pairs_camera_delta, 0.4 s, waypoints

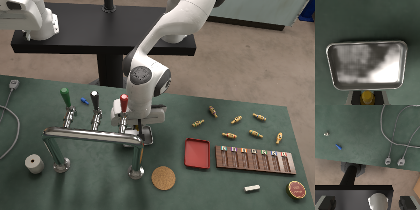R -432 -203 757, -11 56 82, -99 1 -15, 80. L -79 83 1013, -10 63 77, -98 6 -17, 15. Camera 943, 11 -56 -82

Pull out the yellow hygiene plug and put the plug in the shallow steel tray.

R: position x=+0 y=+0 z=+0 | L: position x=-2 y=+21 z=+23 rotation rx=-0.2 ry=+0.0 rz=+0.1 grip=-15
